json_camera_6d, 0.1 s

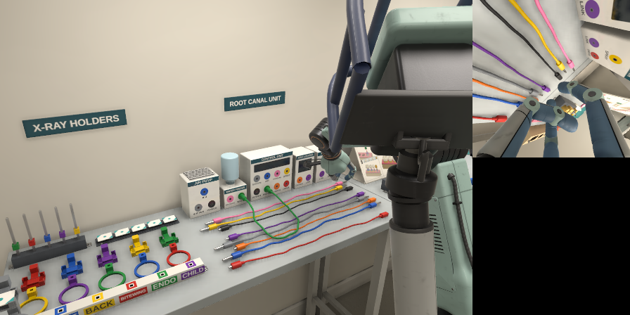R 371 74 1108, 41 58 70, 52 -79 34, 31, tips 0 28 102, 19 10 147, -18 10 147. Base. Camera 553, -2 -93 -36
{"arm": {"position": [0.371, 0.074, 1.108], "rotation": [-0.749, -0.224, 0.623, 0.518, -0.785, 0.339], "gripper": 0.031, "thumb": [0.000, 0.028, 0.102], "index": [0.019, 0.010, 0.147], "middle": [-0.018, 0.010, 0.147]}, "base": [0.000, 0.000, 0.000]}

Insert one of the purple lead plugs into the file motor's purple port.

{"arm": {"position": [0.411, 0.079, 1.116], "rotation": [-0.595, -0.270, 0.757, 0.625, -0.748, 0.224], "gripper": 0.031, "thumb": [0.000, 0.028, 0.102], "index": [0.019, 0.010, 0.147], "middle": [-0.019, 0.011, 0.147]}, "base": [0.000, 0.000, 0.000]}
